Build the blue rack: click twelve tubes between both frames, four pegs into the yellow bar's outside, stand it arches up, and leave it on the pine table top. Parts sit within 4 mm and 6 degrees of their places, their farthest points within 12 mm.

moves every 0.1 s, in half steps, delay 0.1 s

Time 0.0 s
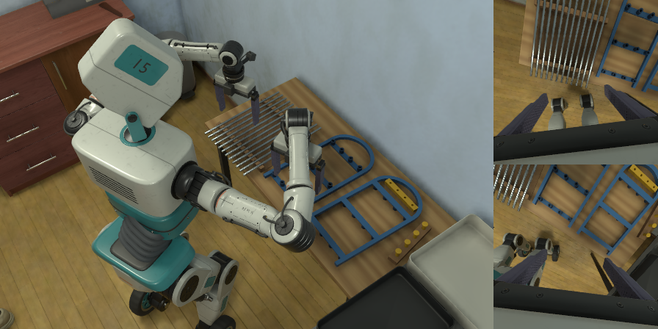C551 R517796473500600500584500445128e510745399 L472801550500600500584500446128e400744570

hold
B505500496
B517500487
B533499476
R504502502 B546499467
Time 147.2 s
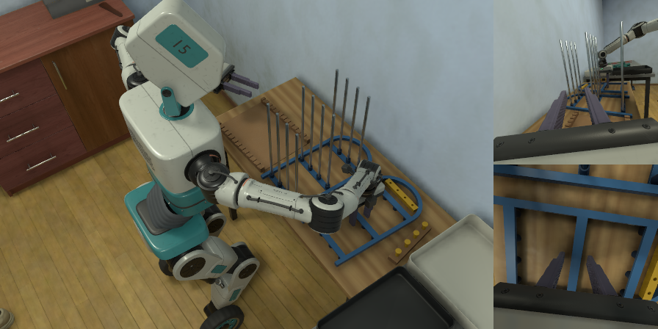C551 R571862479500600500587500550048e532764423 L485814595585500447447500415040e366770626

R500500500500500500462
hold
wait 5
R500492500
R500482500
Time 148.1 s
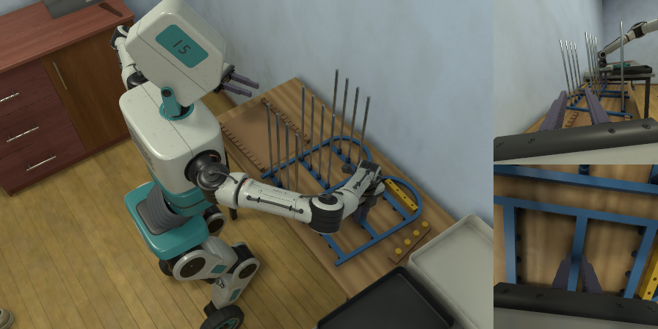C551 R571862479500600500587500550020e532764423 L485814596585500447447500415040e366770626

R500460500
R497438499
R497416502500498500500 L500500500
R496402500e488470481
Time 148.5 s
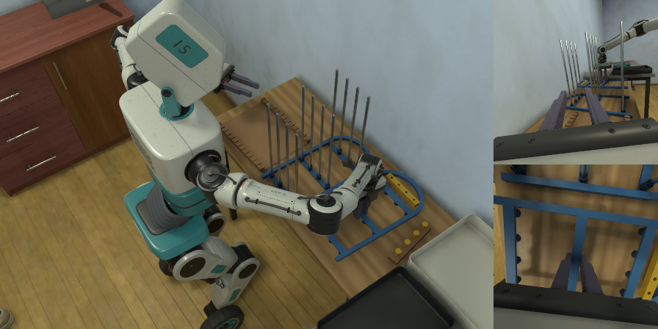C551 R571852479500600500587500550020e531761420 L485814596585500447447500415040e366770626

R496394500e489466486
R496392500500498500500e489464490
R494392501e490470492
R496392500e491466496
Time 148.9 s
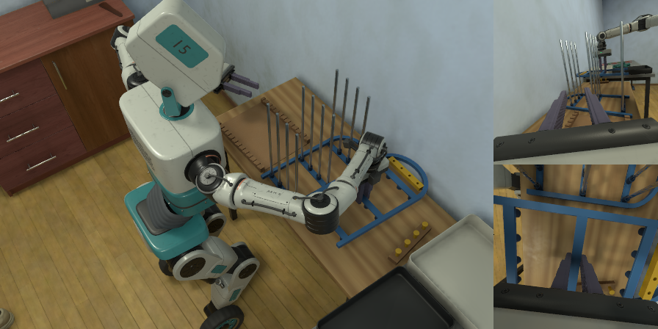C551 R570828479500600500586500551020e528754417 L485814596585500447447500415040e366770626

R496392500
R496390500500498500500
R496390500
R494392501500498500500
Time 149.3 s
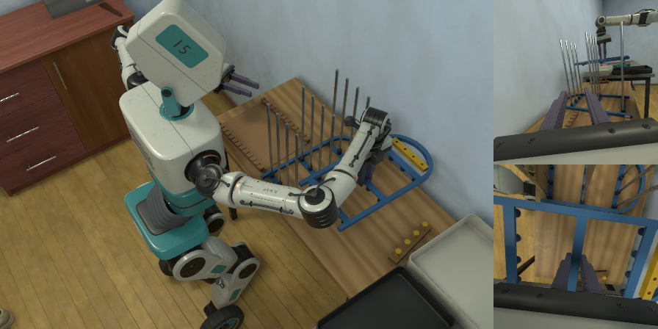C551 R568804479500600500585500552020e527747417 L485814596585500447447500415040e366770626

R496392500e494458518
R494392501e492452521
R491394508e495456529
R487398517500498500500e489448535
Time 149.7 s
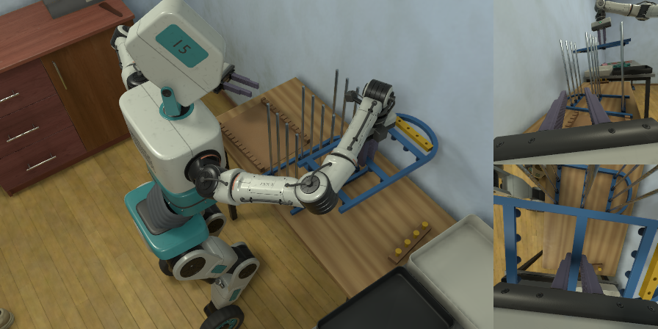C551 R567780479499600500585501553020e525738421 L485814596585500447447500415040e366770626

R478410533e480434540
R469424548e478434544
R461446567501500497500e485452547
R455468580e491468550
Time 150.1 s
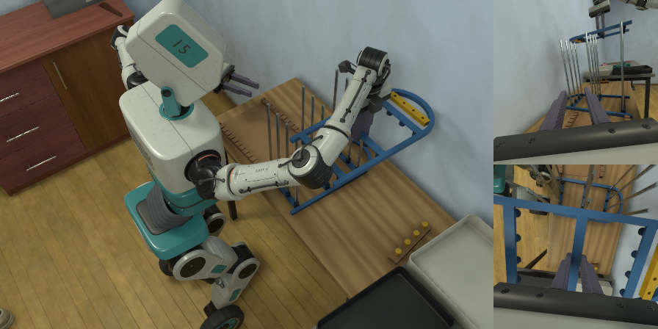C551 R561761488499600500585501553020e522725430 L485814596585500447447500415040e366770626

R451486587e495476553
R447496592e497480556
R444500596e496482561
R446500595e494482565
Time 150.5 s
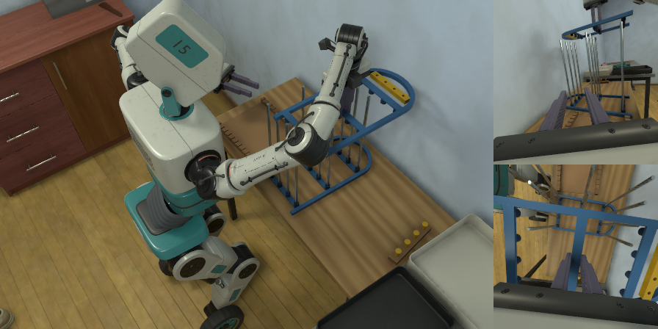C551 R550759507500600499585500553020e521719442 L485814595585500447447500415040e366770626

R451502587e491486562
R457504579e489490558
R466508563e492494547
R477510547
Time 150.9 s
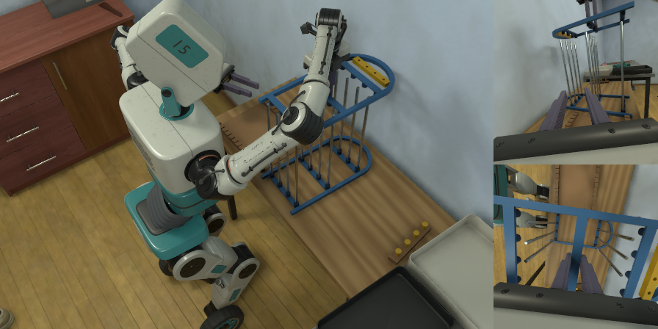C551 R540759526500600499585501553020e519716457 L485814596585500447447500415040e366770626

R486508527
R494506513
R499502506
hold
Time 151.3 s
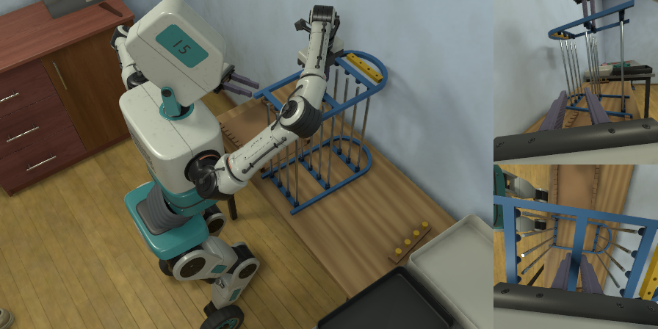C551 R537761532500600500584500554020e518716462 L485814596585500447447500415040e366770626

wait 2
R500506500
R500512500499502498500
R502520499
R502524499500502500500
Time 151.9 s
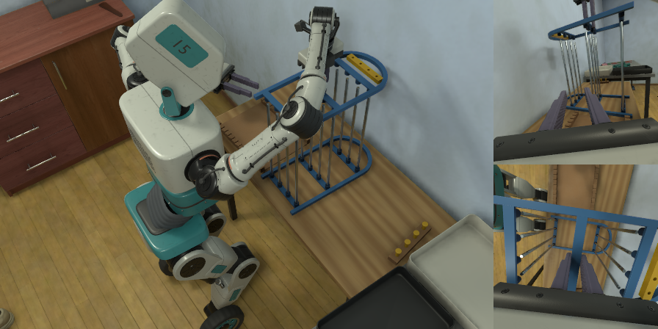C551 R537763532500600500585500553020e519716462 L485814596585500447447500415040e366770626

R500524500
R500524500
R499524498e502502492
R502526499
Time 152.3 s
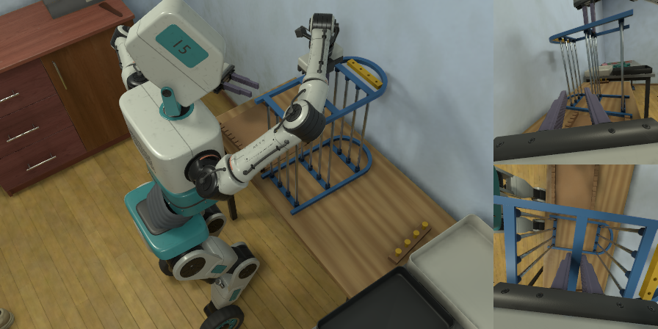C551 R537768532500600500585500552020e520718461 L485814596585500447447500415040e366770626

R502524499
R503528498498500501500
R505536497497500502500
R506540499495500503500
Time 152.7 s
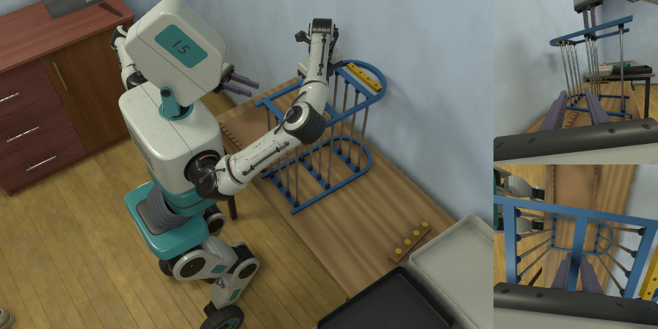C551 R537771532500600500585500552020e521719460 L484814595585500447447500415040e366770626

R506542499
hold
hold
R503520498498500501500
R502504499500500500510
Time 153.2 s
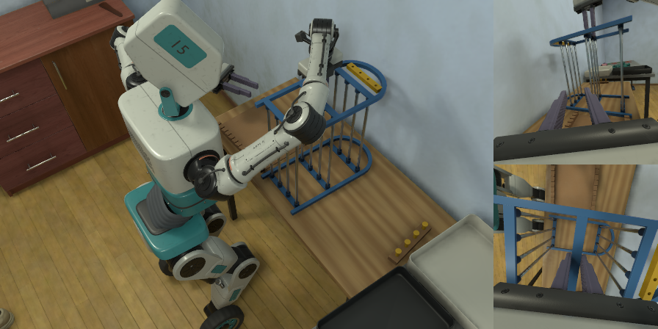C551 R537771532500600500585500552020e521719460 L484814595585500447447500415040e366770626

R500500500500500500509
hold
hold
hold
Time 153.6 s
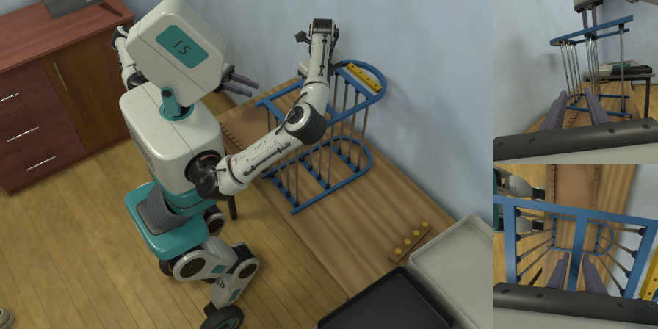C551 R537771532500600500585500552030e521719460 L485814595585500447447500415040e366771626

hold
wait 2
R500490500
R501478497500500500507
R509466488503502501500e490486492
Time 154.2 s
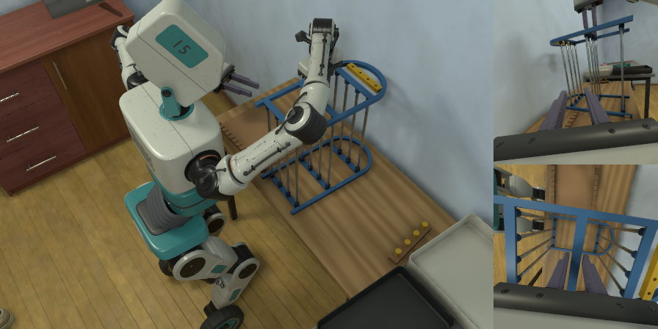C551 R537771532500600500585500552029e521719460 L485814596585500447447500415040e366770626

R518462472506506501500
R534466448508514502500
R547478428511518503500
R553492415512520504500e508516415
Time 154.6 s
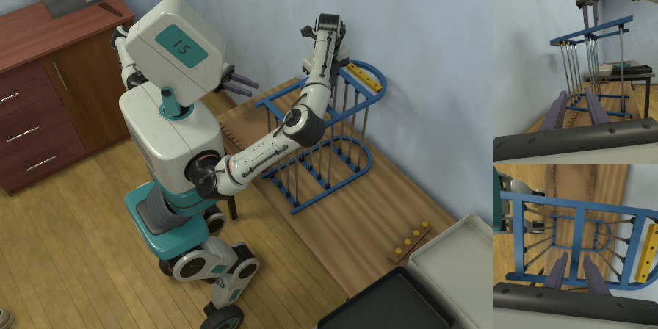C551 R541763525499600504588499548036e520717454 L485814596585500447447500415040e366770626

R557502413514520503500e505522410
R557514413513520502500e504532412
R557526413513522502500e504540415
R555536418513522502500e500546420
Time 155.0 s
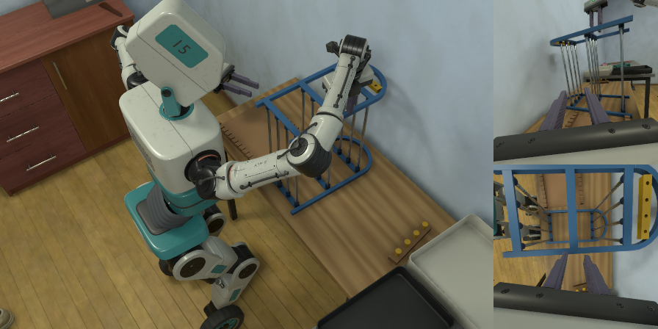C551 R554763506498599515594497533036e522723434 L485814596585500447447500415040e366770626

R552544421513520502500e498550426
R551554423512518500500e493554429
R551560426512520500500e489554434
R547562428512520500500
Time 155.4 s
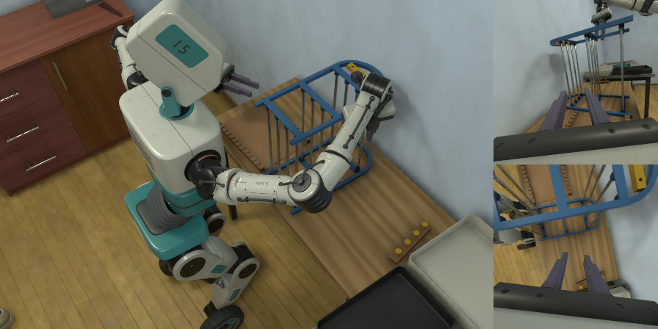C551 R565773488500597525598495518036e521734417 L485814596585500447447500415040e366770626

R547566431512518500500
R546572434512518500500
R542576436512520500500
R540578440512520500500
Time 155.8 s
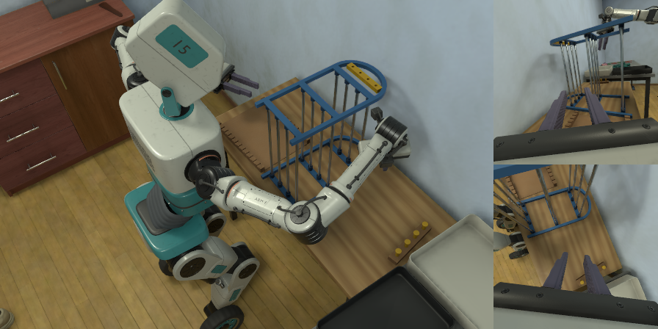C551 R576788473504594534600494502036e518747404 L485814596585500447447500415040e366770626

R540580442512518500500
R539584445512518500500
R537586449513520499500
R534590453513520499500
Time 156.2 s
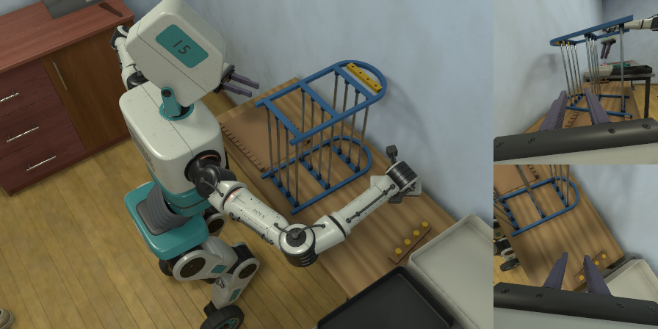C551 R585806460509590542599495488036e513758396 L485814596585500447447500415040e366770626

R532592457514518500500
R531594459513518502500
R528594461512520500500
R522588467511518498500
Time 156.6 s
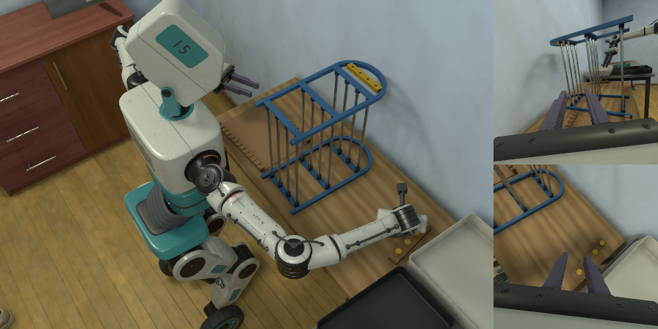C551 R592826450515586549596498473036e510764393 L485814596585500447447500415040e366770626

R517576475509514499500
R510554486504508500500
R504532495
R502512499
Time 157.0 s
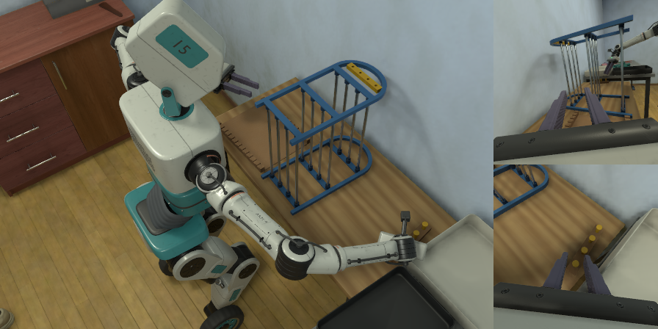C551 R596843444521582553593500463036e511766394 L485814596585500447447500415040e366770626

R502502499
hold
hold
R500512500
R502526499
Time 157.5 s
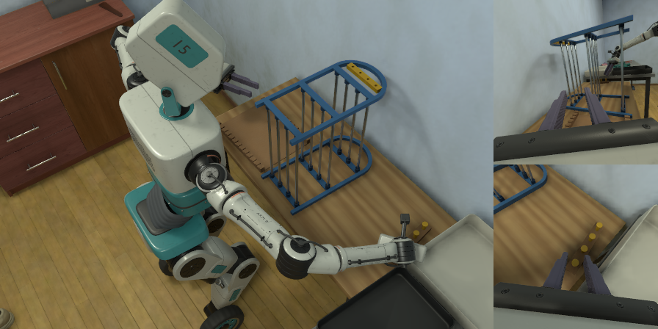C551 R596845444521582553593500463036e511766394 L485814596585500447447500415040e366770626

R504538500
R503544498
R501538497
R501524497
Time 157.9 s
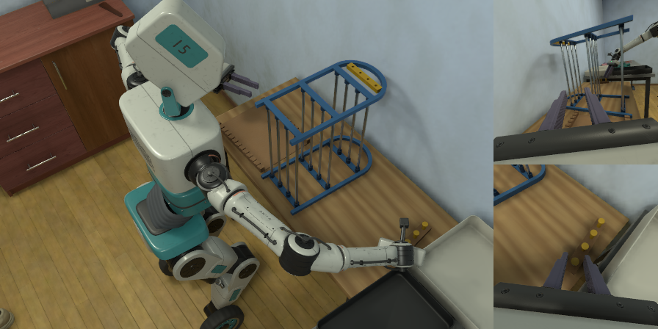C551 R596852444521582553593500463036e514767396 L485814596585500447447500415040e366770626

R500512500
R500504500
hold
R500498500502500499464
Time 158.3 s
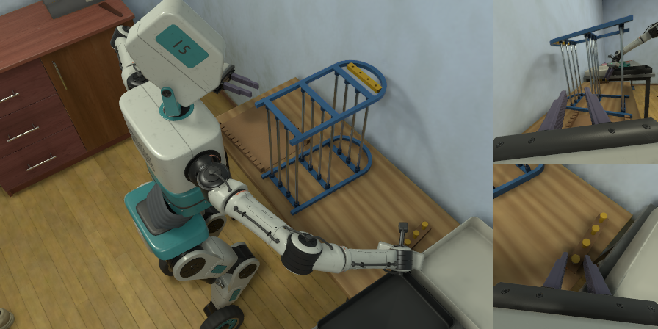C551 R597855444521582553593500463036e515768397 L485814596585500447447500415040e366770626

hold
hold
hold
hold
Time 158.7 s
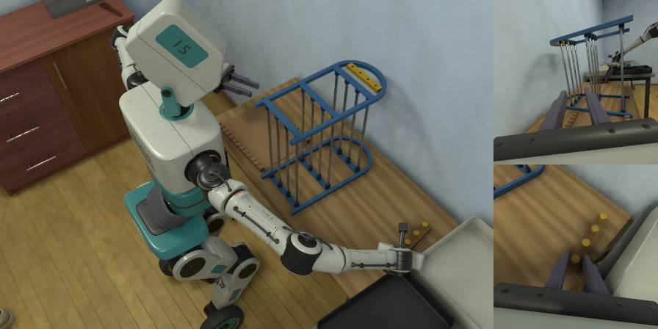C551 R597855444522582553593500463022e515768397 L485814596585500447447500415040e366770626

hold
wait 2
R500492500
R499482503
R494464509500498500500
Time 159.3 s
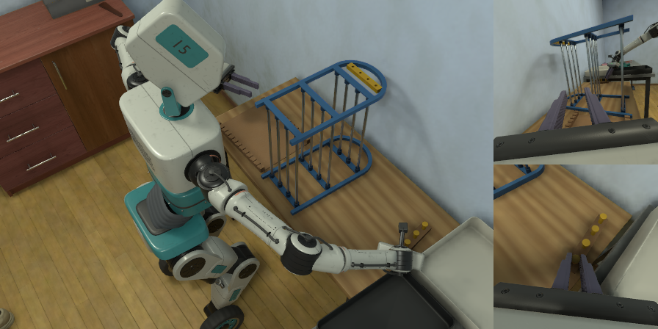C551 R597855444522582553593500463018e515768397 L485814596585500447447500415040e366770626

R485446514501496502500
R474430526501490502500
R463420535498486501500
R457412541498484501500
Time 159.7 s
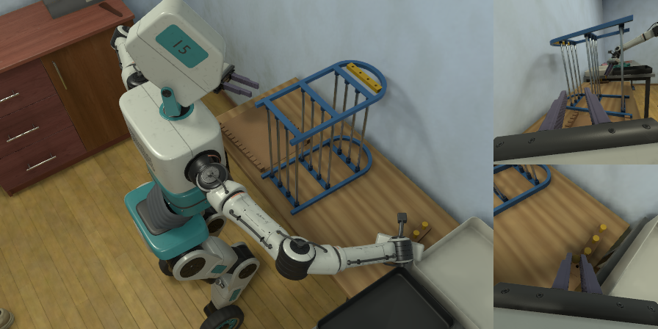C551 R593843447519582554594500466018e510767393 L485814596585500447447500415040e366770626

R455410545501482502500
R455410545501482502500
R454410543501482502500
R452410544501482502500
